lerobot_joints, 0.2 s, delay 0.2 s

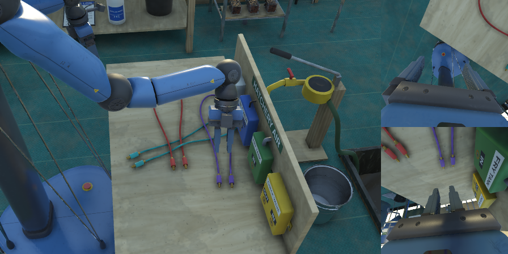R joints -10 28 66 -28 -103 105, 578 -228 953, -7 -48 -88, 99 -15 0, 25. L joints 11 -46 145 0 -92 -169, 193 238 982, 13 3 -99, 37 -93 2, 94. Torso joints 801. Base. Camera 326 -930 1864, 14 65 -75, 99 -16 5
{"right_j1.pos": -10.3, "right_j2.pos": 28.1, "right_j3.pos": 66.1, "right_j4.pos": -27.8, "right_j5.pos": -102.7, "right_j6.pos": 104.8, "right_grip.pos": 27, "left_j1.pos": 11.1, "left_j2.pos": -45.7, "left_j3.pos": 145.5, "left_j4.pos": 0.0, "left_j5.pos": -92.2, "left_j6.pos": -169.2, "left_grip.pos": 100, "t1.pos": 801.2, "forward.pos": 0.0, "left.pos": 0.0, "turn_left.pos": 0.0}

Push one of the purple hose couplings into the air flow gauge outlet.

{"right_j1.pos": -10.3, "right_j2.pos": 28.2, "right_j3.pos": 66.6, "right_j4.pos": -27.8, "right_j5.pos": -103.2, "right_j6.pos": 104.5, "right_grip.pos": 27, "left_j1.pos": 11.0, "left_j2.pos": -45.5, "left_j3.pos": 146.1, "left_j4.pos": -0.1, "left_j5.pos": -93.1, "left_j6.pos": -169.1, "left_grip.pos": 100, "t1.pos": 775.0, "forward.pos": 0.0, "left.pos": 0.0, "turn_left.pos": 0.0}
